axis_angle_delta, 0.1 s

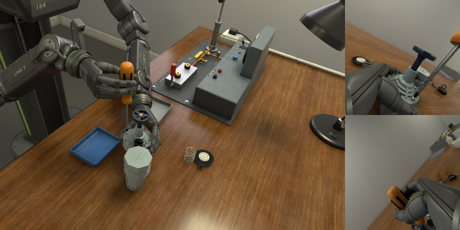R 576 -212 247, 85 52 -9, 53 -85 3, 22, tips 13 22 104, 20 56 105, 6 57 105, -8 34 54, -18 33 48. L 601 -223 70, 8 -95 -31, -100 -8 0, 71, tips 13 1 105, 17 -87 105, 3 -78 106, -11 -77 103, -23 -77 90. Camera 840 -581 566, -29 69 -67, 87 49 12

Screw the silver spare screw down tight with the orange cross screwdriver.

right position: -0.5 0.3 0.0; rotation: -0.03 -0.01 1.00 21.0; gripper: 2.3; thumb: 0.0 0.0 0.0; index: 0.0 -0.1 0.0; middle: 0.0 0.0 0.0; ring: 0.0 0.0 0.1; little: 0.0 0.0 0.1
left position: 0.0 0.0 -0.1; rotation: 0.32 0.95 0.06 0.1; gripper: 5.6; thumb: -0.1 -2.0 0.1; index: -0.1 0.8 0.2; middle: 0.0 1.4 -0.2; ring: 0.1 0.1 0.0
